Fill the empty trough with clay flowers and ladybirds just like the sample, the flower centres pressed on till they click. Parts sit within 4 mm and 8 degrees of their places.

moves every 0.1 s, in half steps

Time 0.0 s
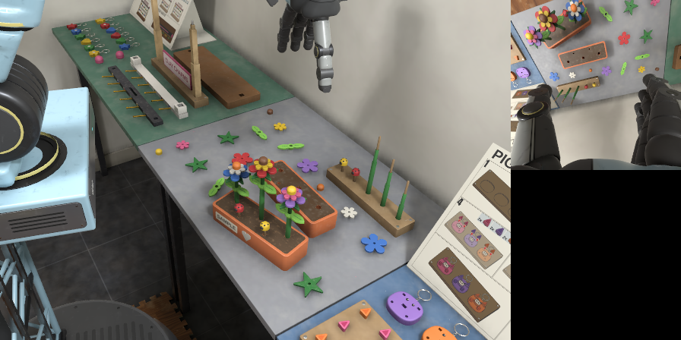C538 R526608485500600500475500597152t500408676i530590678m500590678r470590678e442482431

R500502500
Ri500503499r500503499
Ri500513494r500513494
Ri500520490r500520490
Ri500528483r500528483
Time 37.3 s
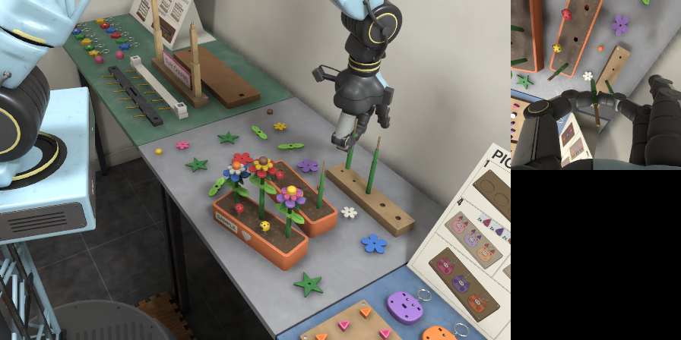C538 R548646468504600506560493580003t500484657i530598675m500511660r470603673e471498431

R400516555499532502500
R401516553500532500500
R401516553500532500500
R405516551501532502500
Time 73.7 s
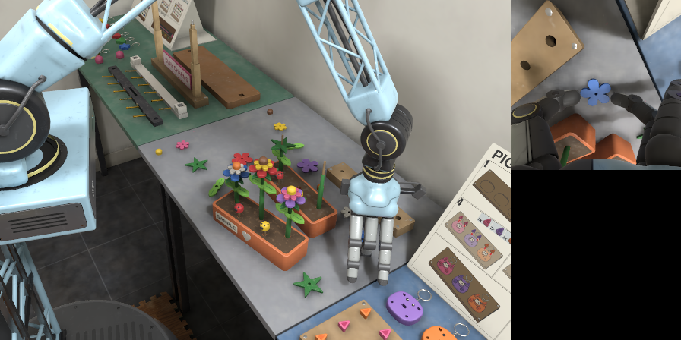C538 R558689438500600500490500401050t500462660i530623658m500535662r470625657e492530462

R500516500t500505498m500496498
R500508500m500496499
Ri500502498m500495500
Rt500498501m500499500
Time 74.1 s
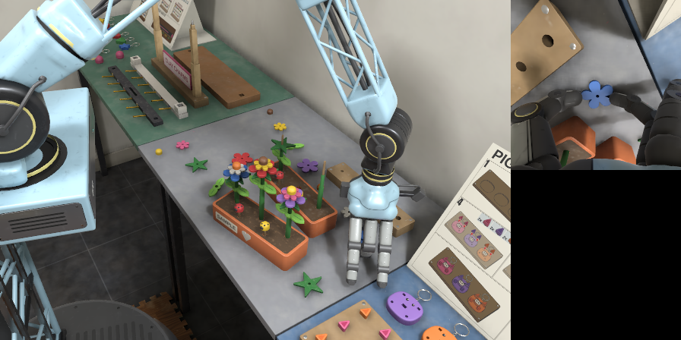C538 R558691438500600500490500401043t500466658i530622659m500532661r470625657e493531462

R500496500t500499501i500501499m500497499r500498502
R500486500t500501500i500498502m500495497r500493506
R500472500t500502499i500494505m500495498r500493506
R500456500t500502498i500493506r500492506
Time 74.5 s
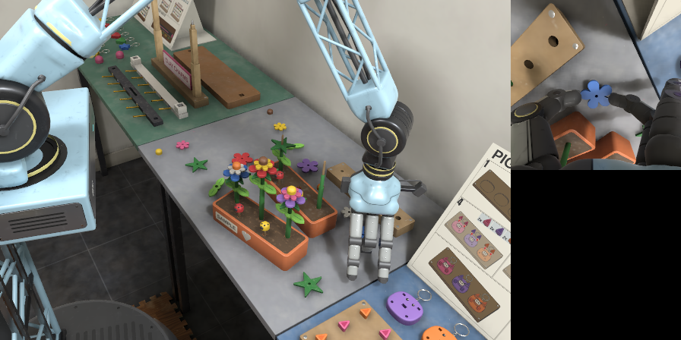C538 R558686438500600500490500401043t500464659i530618663m500531660r470619662e491529462

R500432500i500494505r500492506
R500410500i500496503r500492506
R500396500i500497502r500492505
R500394500i500498501r500492505
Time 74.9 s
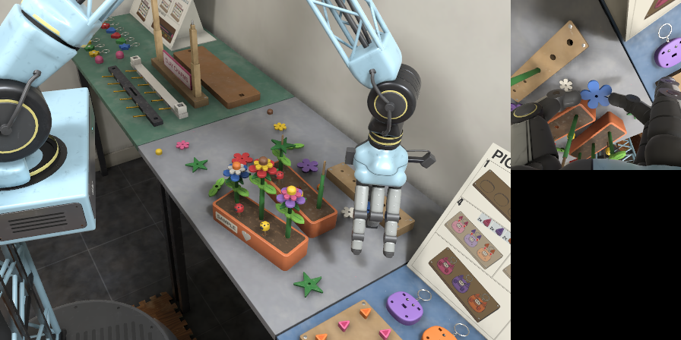C538 R558666439500600500490500401044t500464658i530610669m500531660r470609669e482518462

R498394501r500493504
R493396506501498502500r500493504e435442500
R477404521500494500500
R460420539500490500500
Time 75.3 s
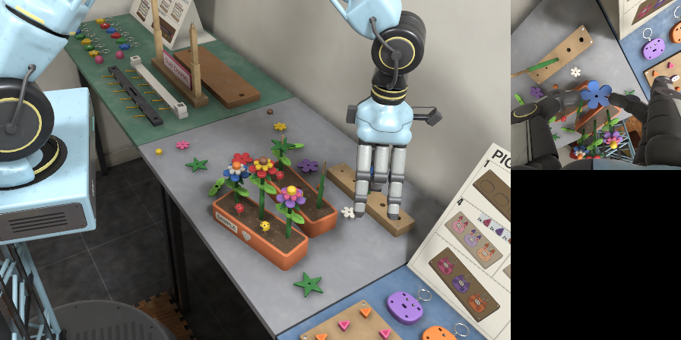C538 R556647441501600500491500400044t500464658i530606671m500531660r470602673e469506461

R439446556499486502500
R428472567499484502500
R422492573501482502500
R420500574500480500500
